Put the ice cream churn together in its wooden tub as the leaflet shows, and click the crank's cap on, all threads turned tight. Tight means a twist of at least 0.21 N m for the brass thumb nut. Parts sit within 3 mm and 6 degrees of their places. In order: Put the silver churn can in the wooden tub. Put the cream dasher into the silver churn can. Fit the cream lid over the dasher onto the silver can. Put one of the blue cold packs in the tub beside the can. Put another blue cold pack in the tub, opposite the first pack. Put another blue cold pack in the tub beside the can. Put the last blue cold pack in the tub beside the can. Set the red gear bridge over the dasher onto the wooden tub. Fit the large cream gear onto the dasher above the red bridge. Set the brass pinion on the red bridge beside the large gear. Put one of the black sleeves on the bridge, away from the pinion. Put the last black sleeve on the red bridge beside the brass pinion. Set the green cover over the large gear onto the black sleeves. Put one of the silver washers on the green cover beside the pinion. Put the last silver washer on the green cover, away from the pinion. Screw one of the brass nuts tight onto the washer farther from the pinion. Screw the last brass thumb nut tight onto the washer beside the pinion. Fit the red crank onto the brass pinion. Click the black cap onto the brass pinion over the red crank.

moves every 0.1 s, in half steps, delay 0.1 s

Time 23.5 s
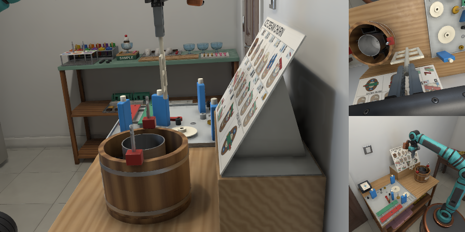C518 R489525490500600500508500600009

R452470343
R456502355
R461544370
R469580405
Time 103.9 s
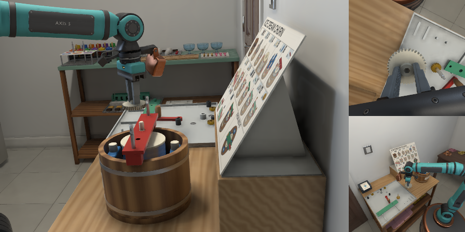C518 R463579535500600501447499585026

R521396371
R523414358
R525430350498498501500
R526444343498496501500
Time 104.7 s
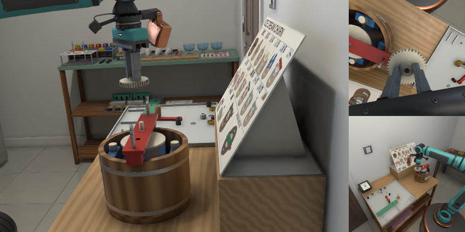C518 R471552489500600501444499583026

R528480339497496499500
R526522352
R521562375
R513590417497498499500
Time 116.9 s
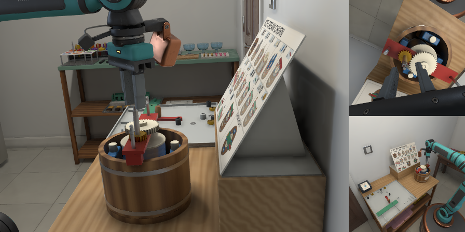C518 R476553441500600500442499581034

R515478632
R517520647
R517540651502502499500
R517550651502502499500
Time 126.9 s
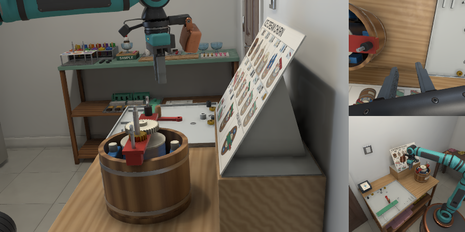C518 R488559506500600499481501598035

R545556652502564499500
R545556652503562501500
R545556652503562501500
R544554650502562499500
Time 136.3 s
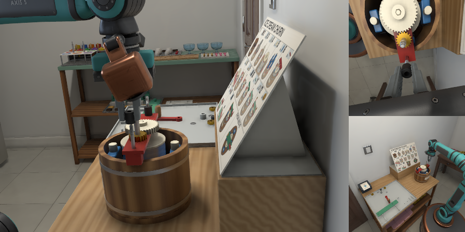C518 R475558426500600500600500498019

R500510504499502498500
R499516503
R498522501
R498528501
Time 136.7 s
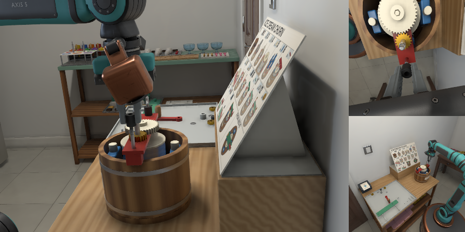C518 R475560427500600500600500497019

R498528501
R498524501
hold
hold
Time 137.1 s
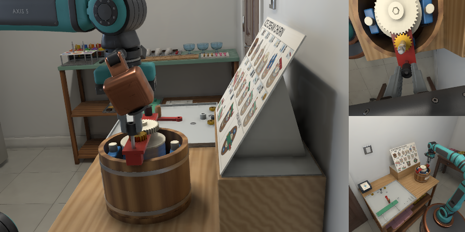C518 R475564427501600500600499497019

R498506501
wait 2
R497506499
hold
R496504498
hold
R494504497
R495500499500500500500
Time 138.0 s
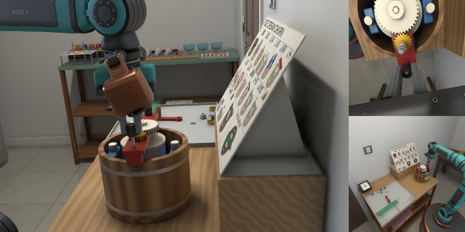C518 R475565426500600500600499497019

R494498497
hold
R496500498
R500500500
R500502500
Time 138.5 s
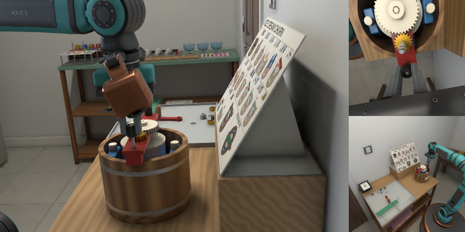C518 R475565426501600500600499497019

hold
hold
hold
R498516501
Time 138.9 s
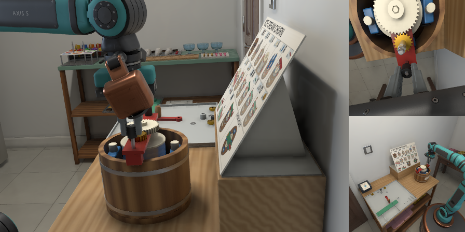C518 R475566426500600500600500497019

R498534501
R499540503
R499530503
R498516501
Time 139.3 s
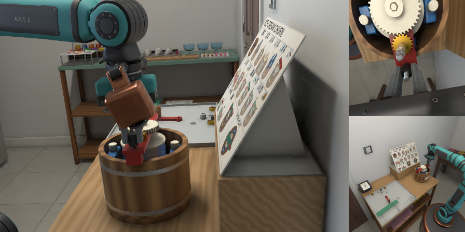C518 R475571426500600500600500497019

R498506501
hold
hold
R498502501500500500540
hold
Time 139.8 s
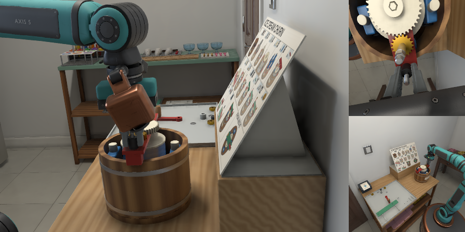C518 R475572427500600500600500497019

hold
R498496501
hold
hold
R498478501
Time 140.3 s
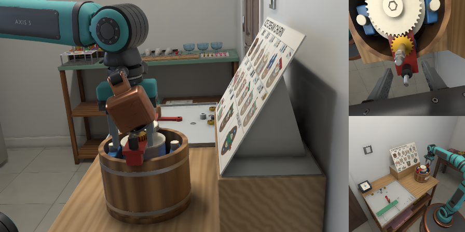C518 R475572427500600500600500497059

R498444504
R497406515
R495378535
R493382568
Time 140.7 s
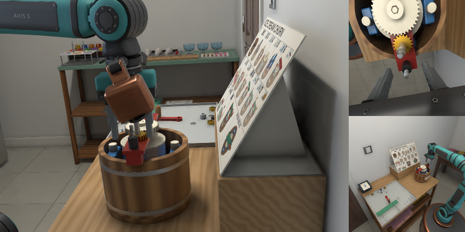C518 R475566427500600500600500497059

R491408606
R490450637
R489488651
R488516657
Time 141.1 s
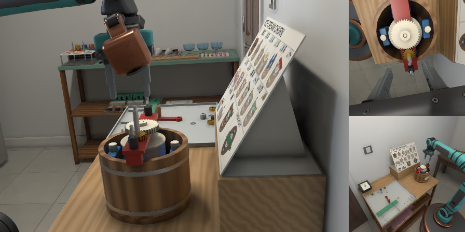C518 R474549442501600499600499497059

R488532657503502501500
R489536658
R489538658
R489540658502502499500
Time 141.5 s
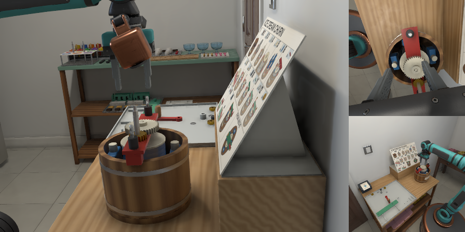C518 R473553467500600499600500496059

R489540658
R488538657
R488538657
R488538657
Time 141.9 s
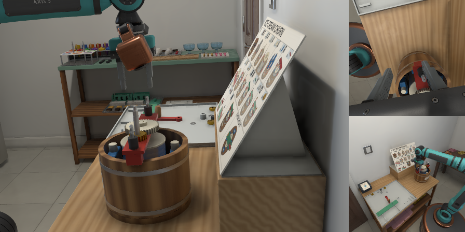C518 R472559493501600499600499496059

R489540658503502501500
R489540658
R489540658
R488538657
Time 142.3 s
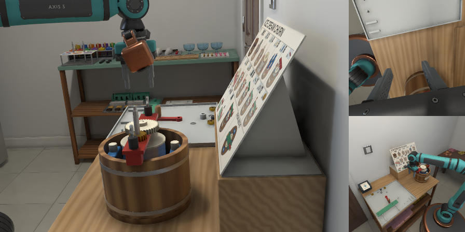C518 R471566519500600499600500495059

R488540657
R488538657
R488540657503502501500
R488538657
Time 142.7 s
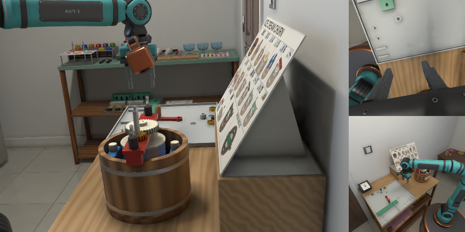C518 R470572545500600499600500495059

R488538657
R488538657
R488538657
R489544654500502500500
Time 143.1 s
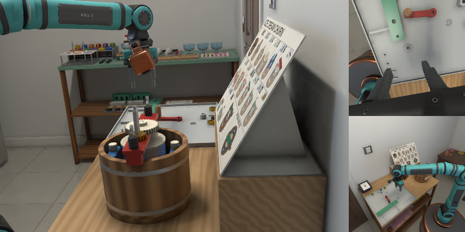C518 R468578571500600500600500494059

R489554651
R490574637
R491600613
R492612583
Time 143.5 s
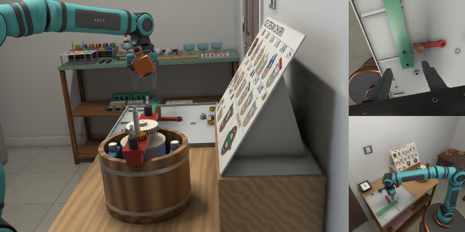C518 R467587596500600499600500493059

R494612550
R497586523
R497550506
hold
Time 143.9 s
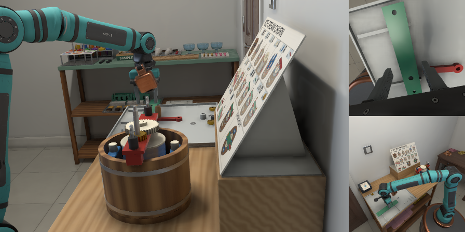C518 R466605607500600499600500493059

hold
hold
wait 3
R497494499
hold
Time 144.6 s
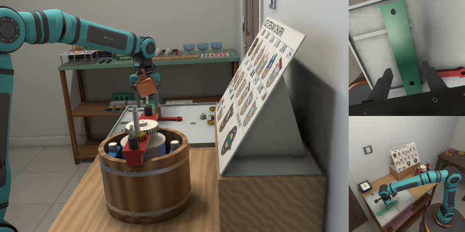C518 R466608607500600500600500493059

hold
hold
hold
R496522498
R496542498
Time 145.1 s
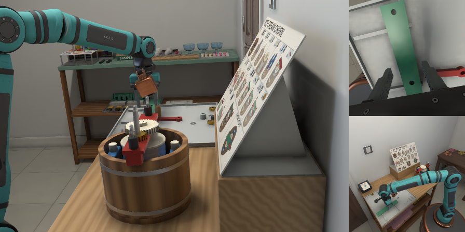C518 R466607607500600500600500493059

R498552497
R499538498
R499520498
R497506499
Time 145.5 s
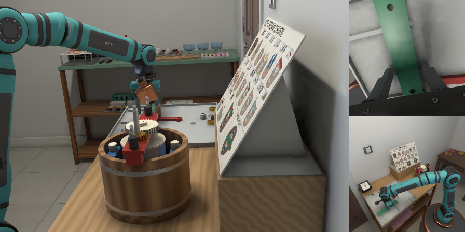C518 R466615607500600500600500493059

hold
hold
hold
R497498499500500500460
R497498499500500500460
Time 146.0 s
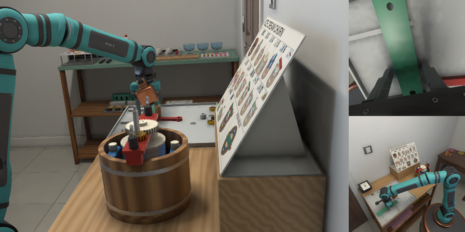C518 R466616607500600500600500493059

R497498499502500499460
R497498499502500499490
R499492498500500500490
R498462497500502500490
R499422494
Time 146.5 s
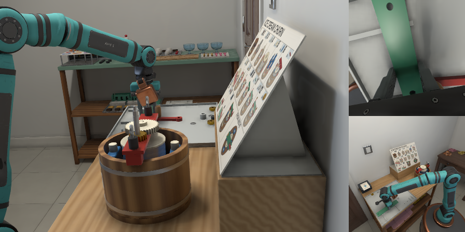C518 R466616607500600500600500493044

R499380482
R501356469
R503350448
R503354429
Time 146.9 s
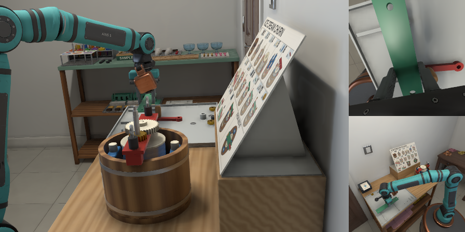C518 R466600605500600500600500492043

R504370406
R506386389
R509408371
R509424359
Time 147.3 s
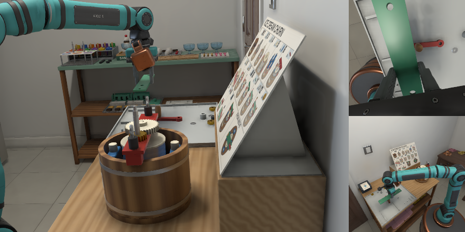C518 R467578591500600500600500492043

R509444350
R509456343
R510466340
R510468340
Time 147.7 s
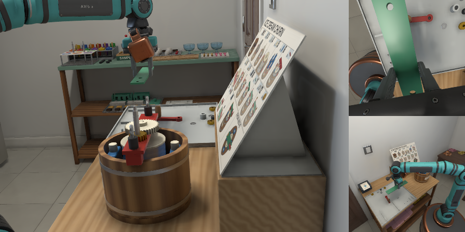C518 R469567567500600501600500492043

R510470340
R510468340
R510468340
R510468340
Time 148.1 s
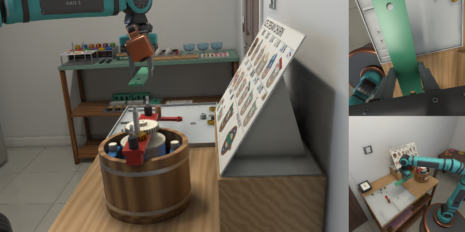C518 R471562541500600501600500492043

R510468340
R512470339
R512470339
R512470339
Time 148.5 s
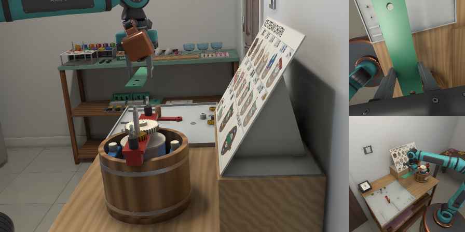C518 R472557515500600501600500492043

R512470339
R510468340
R512470339
R512470339
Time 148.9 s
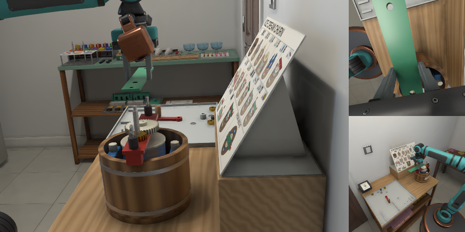C518 R474553488500600501600500492043

R512472339
R510480347
R509506382
R505534424
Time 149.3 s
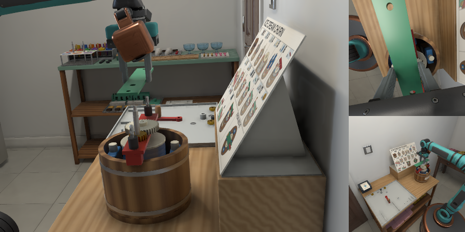C518 R476548462500600501600500492043

R503540464
R501526486
hold
hold
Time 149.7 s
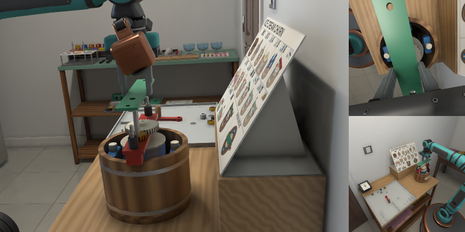C518 R477553452500600500600500492043

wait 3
R498498501
hold
hold
R500500500500498500500
R501504502
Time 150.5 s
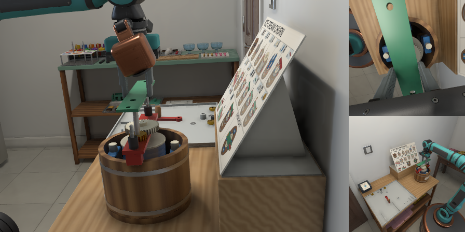C518 R477554452500600500600500492043

R501512502
R498518501
R498520501
R497520499
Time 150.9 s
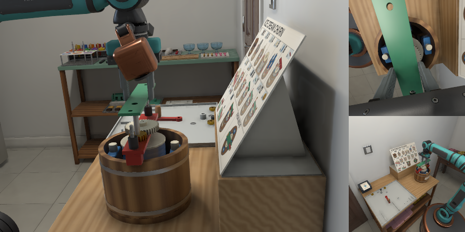C518 R477556452500600500600500493043

R498524501
R497530502
R497534502
R497534502
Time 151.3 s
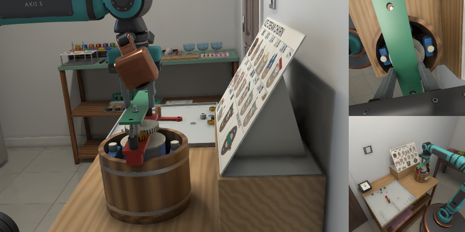C518 R477561452500600500600500493044

R498536501
R498534501
R498534501
hold
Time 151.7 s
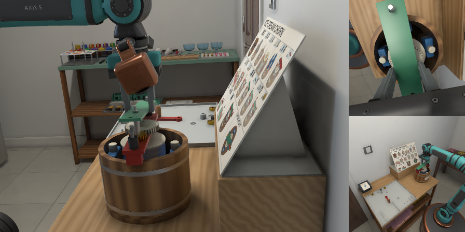C518 R477563452501600499600499493044

hold
hold
R497516499
R497504499501500502500
R497500499
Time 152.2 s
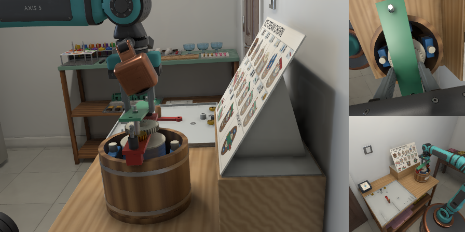C518 R477563452501600500600499493044

R497498499503500501500
R497494499504500500500
R497492499509500500500
R497490499511500499500
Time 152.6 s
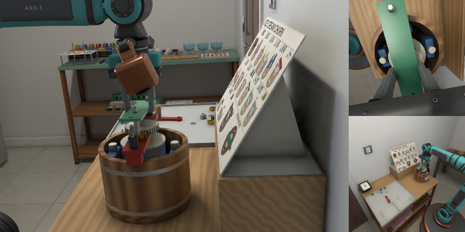C518 R477563452500600501600500493043

R497488499511500499500
R498488501511500499500
R498488501512500500500
R498490501512500500500
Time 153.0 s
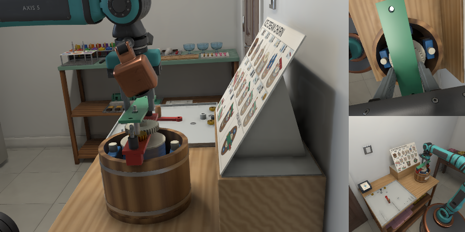C518 R477562452501600507600499493043

R497492499511500499500
R497494499
R497494499504500500500
hold
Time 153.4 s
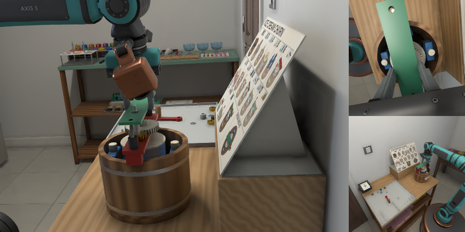C518 R477561452502599513600499493043

hold
hold
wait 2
R498500501
R498502501
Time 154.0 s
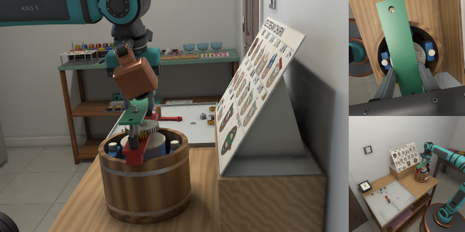C518 R477561452501599513600500493043

R498504501
R498504501
R498502501499502498500
R497502502
